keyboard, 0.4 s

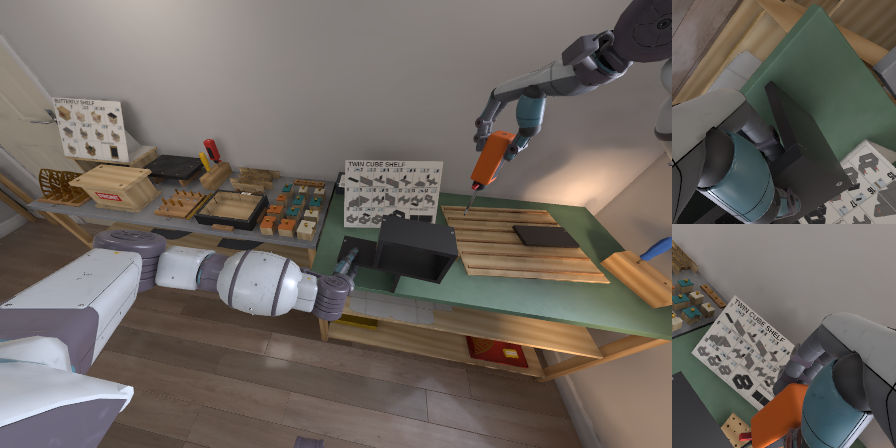R 331 221 452, -1 100 3, -18 -3 98, 33, tips 1 29 150, 31 76 154, 8 88 155. L 60 633 472, 43 0 90, 0 -100 0, 10, tips 19 -36 155, 30 -66 153, 6 -67 154. Base. Camera 755, 0 71 71, 100 0 0

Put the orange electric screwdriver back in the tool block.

R> x15 L> a8 w1 x10 B 0 -8 0.0
